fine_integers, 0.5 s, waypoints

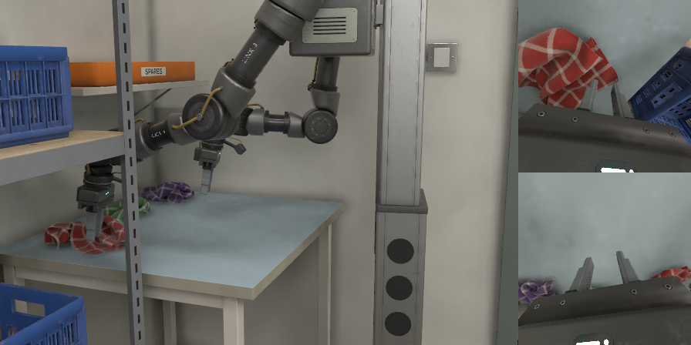R 424 -127 881, 17 3 -98, -16 99 0, 42. L 614 190 828, 15 1 -99, -9 100 0, 26. Base. Camera -79 1489 1236, 21 -96 -18, -98 -21 -1
42437,-12739,88118,-2337,29567,192,4242,61422,18957,82775,-1273,29851,102,2608,0,0,0

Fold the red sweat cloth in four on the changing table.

42407,-12747,88123,-2339,29566,193,4242,61981,19087,79337,-1274,30000,92,2608,1,0,0
